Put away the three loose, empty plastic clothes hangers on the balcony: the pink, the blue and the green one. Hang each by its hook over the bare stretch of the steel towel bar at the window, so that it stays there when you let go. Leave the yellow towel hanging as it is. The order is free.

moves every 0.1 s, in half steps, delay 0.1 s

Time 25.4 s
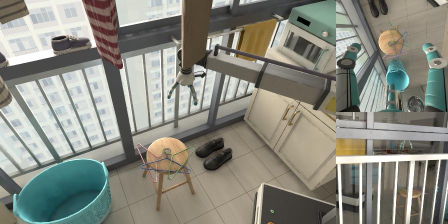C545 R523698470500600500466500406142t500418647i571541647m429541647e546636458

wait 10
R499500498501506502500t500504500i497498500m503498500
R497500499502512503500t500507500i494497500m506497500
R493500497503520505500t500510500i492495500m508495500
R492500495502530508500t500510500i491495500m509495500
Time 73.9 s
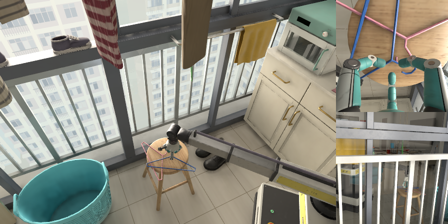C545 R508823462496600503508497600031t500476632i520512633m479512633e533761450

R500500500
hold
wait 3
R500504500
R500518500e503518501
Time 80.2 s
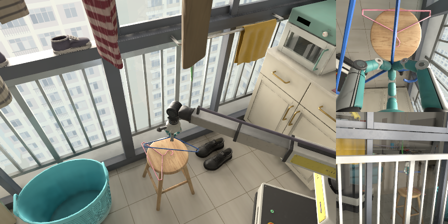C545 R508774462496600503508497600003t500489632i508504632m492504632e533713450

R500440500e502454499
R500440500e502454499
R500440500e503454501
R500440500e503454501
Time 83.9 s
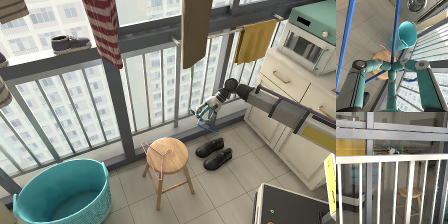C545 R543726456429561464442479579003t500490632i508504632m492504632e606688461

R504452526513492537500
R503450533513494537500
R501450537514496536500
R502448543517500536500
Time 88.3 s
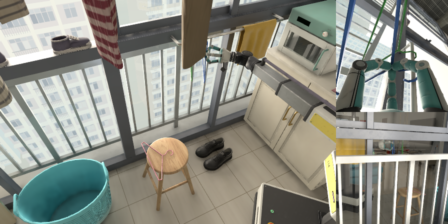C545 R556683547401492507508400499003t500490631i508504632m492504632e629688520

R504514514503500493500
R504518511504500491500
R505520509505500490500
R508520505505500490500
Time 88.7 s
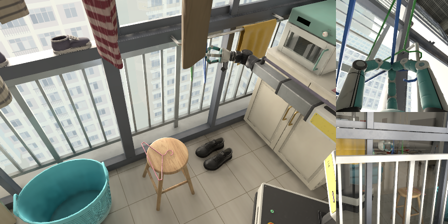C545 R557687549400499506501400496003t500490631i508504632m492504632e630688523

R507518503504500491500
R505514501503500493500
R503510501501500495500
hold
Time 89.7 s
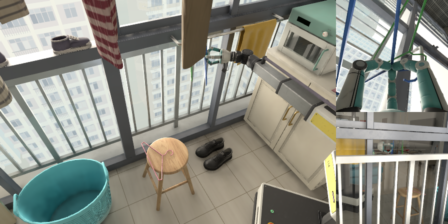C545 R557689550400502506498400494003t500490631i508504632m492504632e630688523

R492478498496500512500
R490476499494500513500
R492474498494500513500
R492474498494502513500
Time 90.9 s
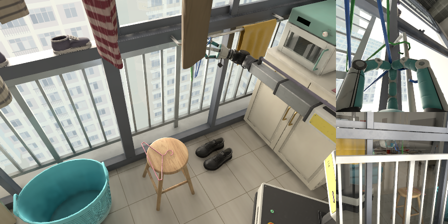C545 R553673549403475509525404507003t500489632i510502632m495505631e624688521

R496480500494500513500i481495487m510488490
R496482493495500510500
R498486485497500507500m511489488
R500492477498500504500
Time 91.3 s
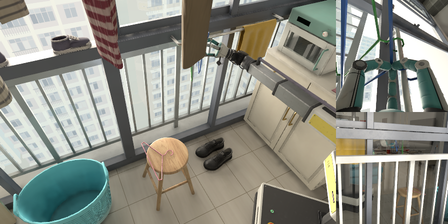C545 R552669548406468510533406511002t500489631i509503632m494505632e623688520

R498498473
R498498473
R498498473499500503500
R498496473
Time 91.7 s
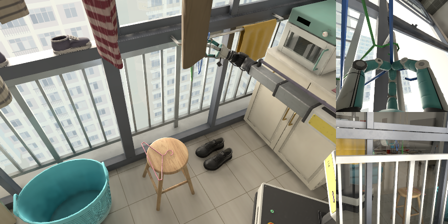C545 R552668543406467511534407512002t500489631i508503632m494505632e623688514

R498496473499500503500
R500494477
R500496481i483495487m511488488
R500498488
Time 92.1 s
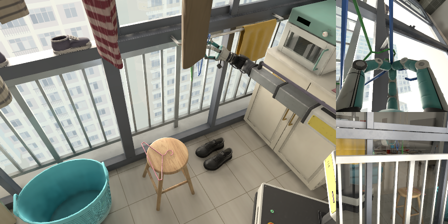C545 R552667538407465511536407512002t500489631i508503632m494505632e623688509

hold
hold
hold
R501498506494496501500
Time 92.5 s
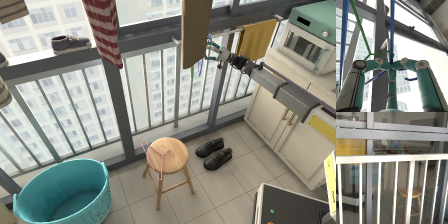C545 R552667537407465511536407512002t500489631i508503632m494504632e622688509

R503498517489494502500
R506500529488494503500
R506500536489496502500
R504502535
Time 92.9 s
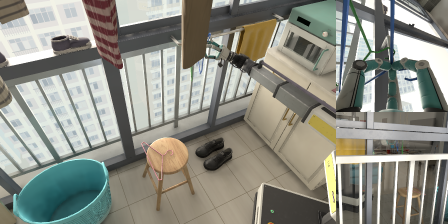C545 R553667542407465510536409521002t500489631i508503632m494504632e623688514

R502504531499498498500
R501506525502498496500
R499508522501500495500t501512490i482495487m511487488
R499510517503500493500
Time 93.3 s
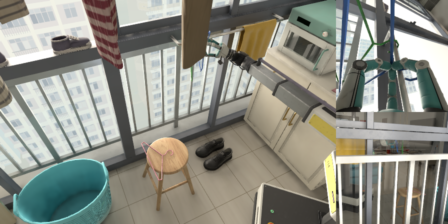C545 R553669548406467509534408521002t500489631i508503632m493504632e623689520

R499512514502500492500
R501516513504500491500
R500518512504500488500t501510492i486497490m508489491
R501520509506500487500t501507494i489499493m504490494
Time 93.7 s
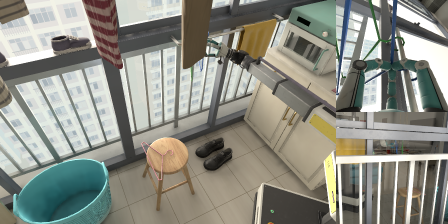C545 R553672550404472508529406518002t500489631i508503632m493504632e624689523

R501522506504500488500t501505496i492501496m502493496
R501522502505500490500
R501518502504500491500
R500514500503500493500
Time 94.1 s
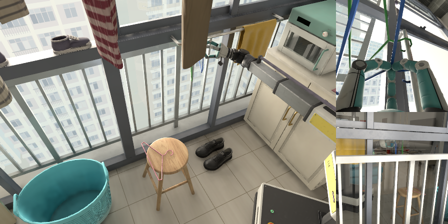C545 R553676551402480507521403515003t500489632i507505632m492504632e625688525

R500510500501500495500t501506495i492499495m505493495
hold
Rt501507495i491498494m507492494
R498504501t501508494i490497493m507491493
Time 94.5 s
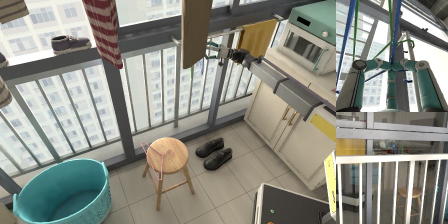C545 R553677551402482507519403514003t500489631i507505632m492504632e625688525

hold
Ri489496492m509490492
R500506500502500499500t501508493i488495491m509490491
R502508499502500496500t501509493m510489491
R504514495503500493500i487494490m511489490
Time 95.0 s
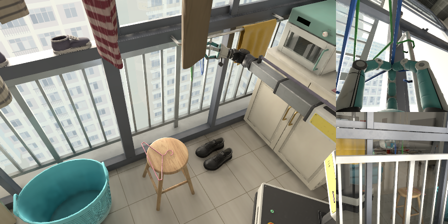C545 R553677551402482507518403513003t500490631i507506632m492505632e626688525

R505522492504498491500
R505526490504498488500i487489487m515490487
R507528489504498488500t500506495i486486484m516487484
R505524485t500499501i489484486m513485486
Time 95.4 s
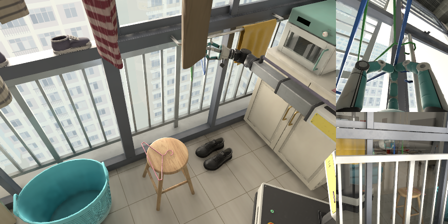C545 R556680549401488506512401511009t500498625i507517635m491515636e628688524

R503518482502498496500t500495504i492482489m510484489
R499510479t500496504m512481488
R498504473500498500500t500495504i496481492m509482490
R495502468500498500500t500496502i498480493m508482491
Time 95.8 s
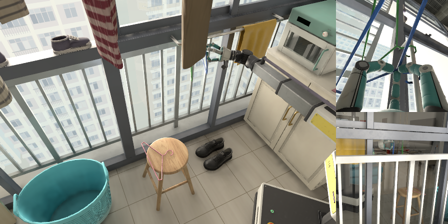C545 R556681547401489506512401511019t500494629i506522636m488520638e629689521

R494502464t500497502i498480493m508482491
R494504459
R492504456
R491506454502496499500
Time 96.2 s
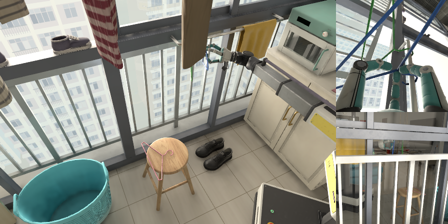C545 R557681543401488506513401511025t500491631i504526636m485521638e629688516

R492506456
R493508457t500500499i498474491m513482490
R490508457t500501499i497473490m514481489
Ri496472489m515481488
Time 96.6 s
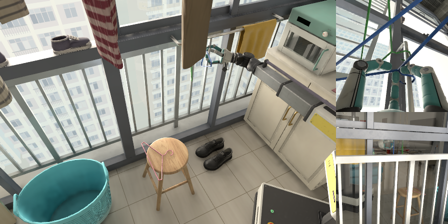C545 R557680541401487507514402513026t500491631i505528637m483520638e629688514

R495502499500500500500t500502499i495472488m516481487
Rt500502499m518480487
Rt500502499i494473487m518481486
Ri493475487m519482485
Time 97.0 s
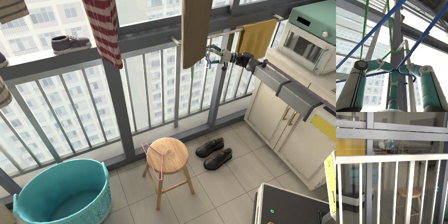C545 R556680542401486508515402515021t500493629i505524637m483517638e629688514

Rt500502499i492475487m520482485
R498506489t500502499i491474486m520482484
Rt500502498i491474485m521482483
Ri490474484m522482482
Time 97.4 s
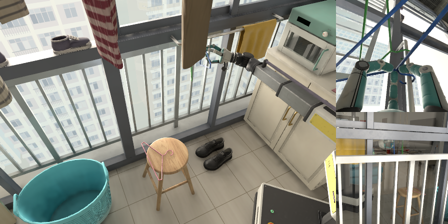C545 R556679542401486509515402514018t500495628i506523637m483515638e629688515

Rt500501499i489475484m522482482
R496508486t500501499i489474483m523482481
R496506489t500502499i488474482m524481480
R493506492503498498500i487474482
R491504501i486474481m525481479
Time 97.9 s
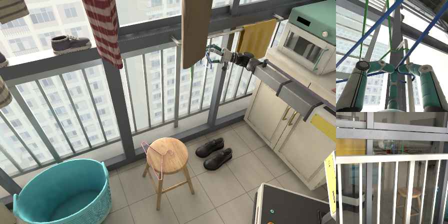C545 R557679543401486509516402514015t500497626i506521636m483514638e629688515

R490502506504496500500t500501499i486475480m525482478
R488500512505496501500t500501499i485476480m525482478
R488500512507498500500t500502499i484478480
R488500514505498501500
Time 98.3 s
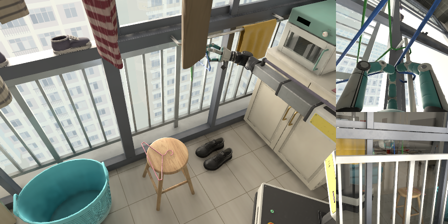C545 R555678546402484507517402511006t500498626i507514635m486508636e627688520

R489500516504498500500t500501500i484482483m522488482
R488498519505498501500t500499502i488485488m518491487
R491496520t500496504i492489493m512494492
R491496517501500502500t500494506i497493497m506498497
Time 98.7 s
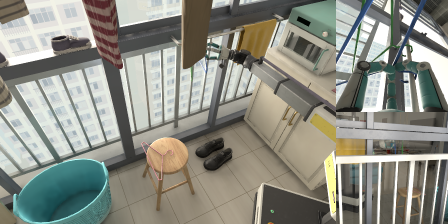C545 R553677549402482505518402507001t500497626i508509634m490504634e625688524

R497496514501500502500
Rt500496503
R500498504t500501500i490493492m511495492
Rt500506496i484490485m517491485
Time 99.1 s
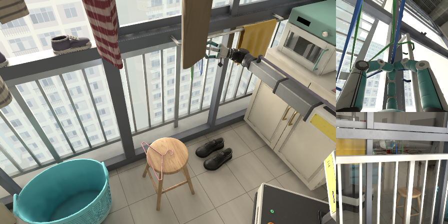C545 R553677551402481505519402506002t500494629i509505634m490504634e625688526

Rt500509494i481489482m520490482
R497500499
Rt500502498i486493487m514494487
Rt500491502i499500495m501501495
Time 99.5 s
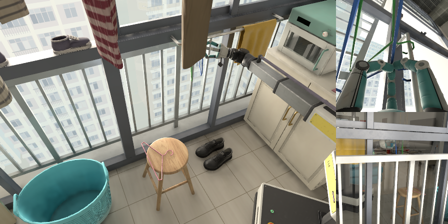C545 R553677551402481505519402506001t500495629i509505634m491504634e625688526

Rt500484505i510506498m491507498
Rt500482506i512507499m489508499
Rt500486504i512507501m488508501
Rt500494500i506503501m494504501
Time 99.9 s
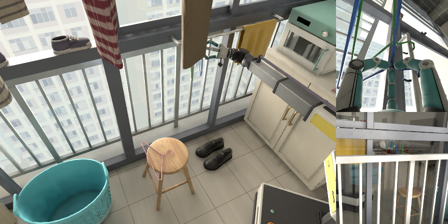C545 R553677551402481505519402506028t500477634i519511632m481511632e625688526

R500500500t500499499i502501500
hold
Rm500499500
hold
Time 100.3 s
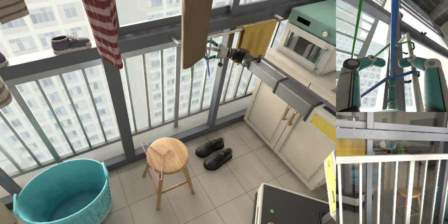C545 R553677551402481505519402506032t500476633i521512632m479512632e625688526

hold
hold
hold
hold
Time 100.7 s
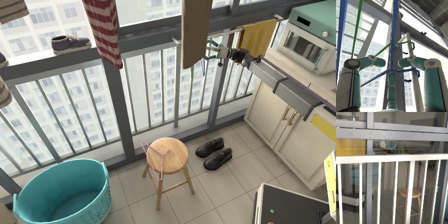C545 R553677551402481505519402506032t500476633i521512632m479511632e625688526

hold
R508500498
R518498499
R531498498
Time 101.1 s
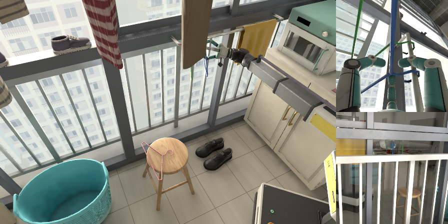C545 R554677551402481505519402506032t500476633i521512632m479511632e626688526

R539500491
R538500470500498500500
R528502446499496498500
R513504420496494498500
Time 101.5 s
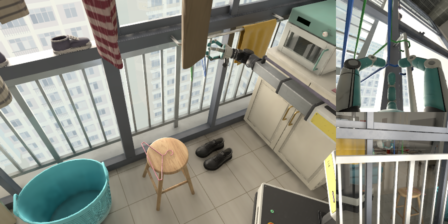C545 R561677547402481504519402507032t500476633i521512632m479511632e633688521

R500504400496492498500
R491506389493492497500
R489508388492492495500
R489510388490490495500
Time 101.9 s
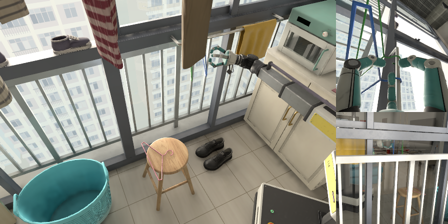C545 R561678526401483500517402511032t500476633i521512632m479511632e634688502

R487514389489488493500
R485516390485488490500
R483520391482488490500
R482522392480486486500
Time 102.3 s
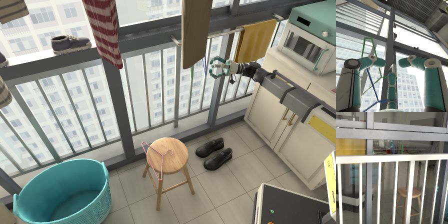C545 R558682500401489493509403523032t500476633i521512632m479511632e633688483

R482526392477486486500
R480528393475486482500
R478532394474488480500
R478534401473488479500
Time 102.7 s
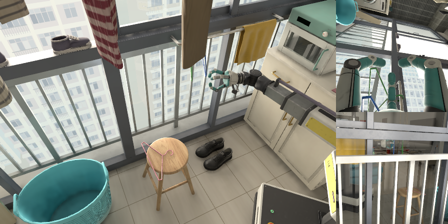C545 R555687480401497485497407538032t500476633i521512632m479511632e630688467

R478536406470488478500
R481536414469490476500
R479538419470492474500
R482538427470494474500
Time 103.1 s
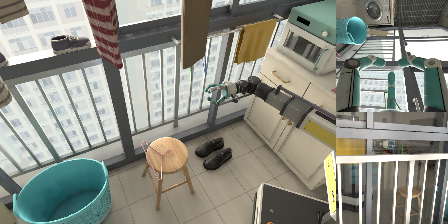C545 R550694461403509478479419555032t500476633i521512632m479511632e626688455

R480538432472496473500
R480538440472500473500
R481538446472502473500
R483538452472502473500
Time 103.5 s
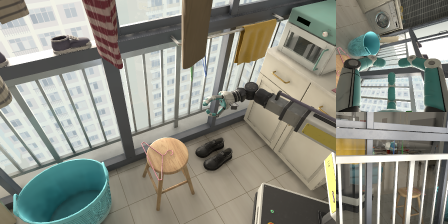C545 R546703446407524472463440571032t500476633i521512632m479511632e622688446

R481538457474504472500
R480538463474506472500
R482536466474508472500
R482536471474510472500
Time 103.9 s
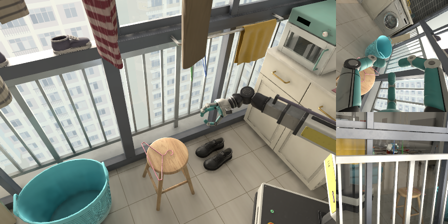C545 R543710438411536470457460581032t500476633i521512632m479511632e616688440

R480536475475512471500
R481536481476516472500
R481534484478518471500
R481532488479518473500
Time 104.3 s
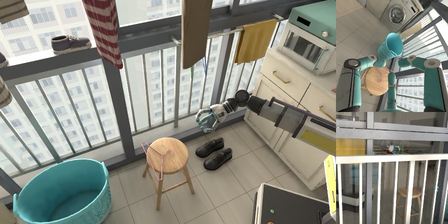C545 R539719433418549472461487591032t500476633i521512632m479511632e610688436

R479532492479520473500
R478530499479522473500
R477530500480524475500
R477528504481526476500
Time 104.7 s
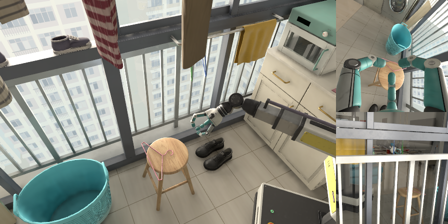C545 R535725432423559475472505596032t500476633i521512632m479511632e602688434

R476526507484528477500
R474526511484528477500
R473524514485530479500
R472522519486532480500
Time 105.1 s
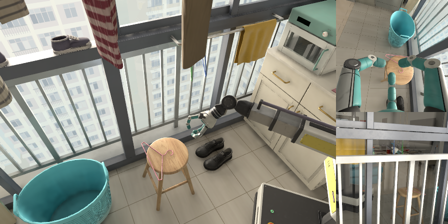C545 R529731434430569483497521598032t500476633i521512632m479511632e594688432

R470520520487532482500
R469520523487534482500
R469518526488534484500
R465516528489536486500
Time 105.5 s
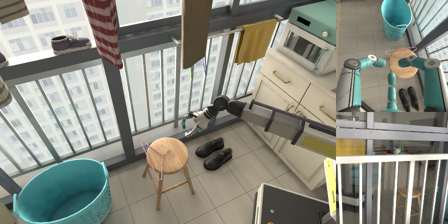C545 R524735438435576491520528594032t500476633i521512632m479511632e585688433

R463514532490536487500
R460512534491538489500
R459510536492538491500
R454510539493538492500
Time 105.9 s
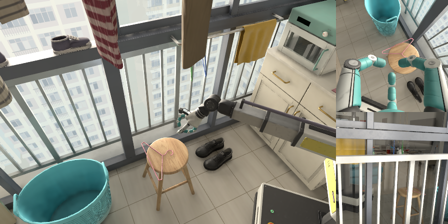C545 R515738446442581503549532581032t500476633i521512632m479511632e573688434

R450508542491538493500
R444506543492538495500
R442504547495540496500
R436502548496538498500
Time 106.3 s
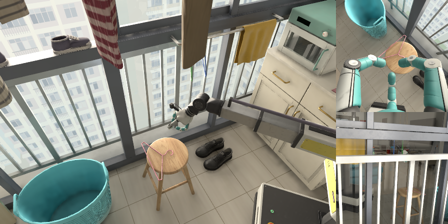C545 R504740456447584514570534563032t500476633i521512632m479511632e559688437

R433500547496534500500
R444500536498526501500
R462498525500518500500
R481498511500510500500
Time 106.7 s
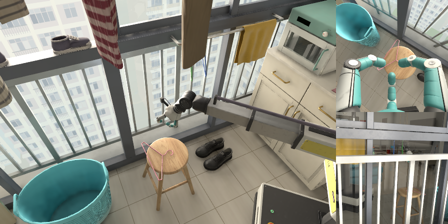C545 R493740463451584521580535548032t500476633i521512632m479511632e546688440

hold
hold
hold
hold
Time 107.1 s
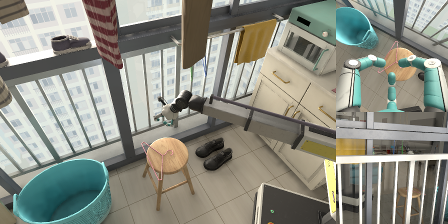C545 R491740464451584523582535546032t500476633i521512632m479511632e545688440

R500504500
R500512500e501514502
R500522500e501524502
R500532500e501532502
R500540500e501540502
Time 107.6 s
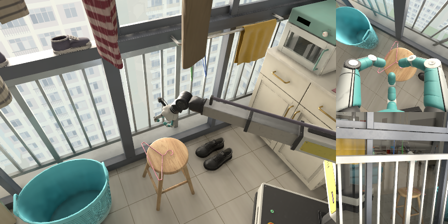C545 R491744464451584523582535546032t500476633i521512632m479511632e545692440

R500548500e498544501
R500556500e495546503
R500560500e493546504
R500558500e495546503
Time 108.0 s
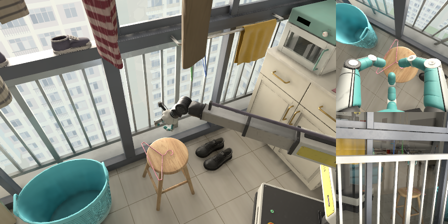C545 R491753464452585522582534546032t500476633i521512632m479511632e544702440

R500554500e499546503
R500556500e499546503
R500556500e499546503
R500554500e501546502
